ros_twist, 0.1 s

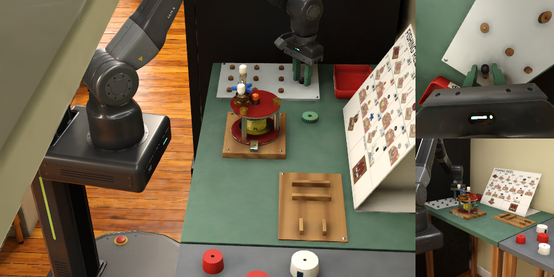R 504 357 13, 0 0 -100, -82 58 0, 32. Base. Camera 729 -1367 1041, -24 78 -58, 96 26 -4

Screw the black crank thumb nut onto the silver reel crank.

twist: {linear: {x: 0.000, y: 0.000, z: 0.000}, angular: {x: -0.01, y: 0.02, z: 0.00}}
gripper: {position: 0.000}
cmd_vel: {linear: {x: 0.000, y: 0.000}, angular: {z: 0.00}}
